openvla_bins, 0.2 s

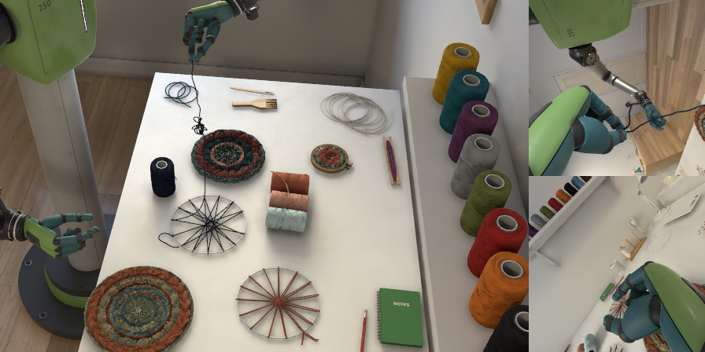R -379 106 1478, 90 -26 36, 44 66 -61, 13, tips 15 27 124, 15 66 125, 6 44 75, -10 40 66, -21 39 59. L -159 -273 1546, -23 95 -21, 97 20 -14, 0, tips 15 -42 124, 17 -51 126, 7 -45 63, -10 -43 56, -22 -42 51. Camera 1408, 4 -68 -73

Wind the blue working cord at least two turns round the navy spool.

128 128 128 128 128 128 34 128 128 128 128 128 128 128 128 128 128 128 128 128 128 128 122 124 159 130 134 133 0 128 128 128 128 128 128 128 128 128 128 128 128 128 128 128
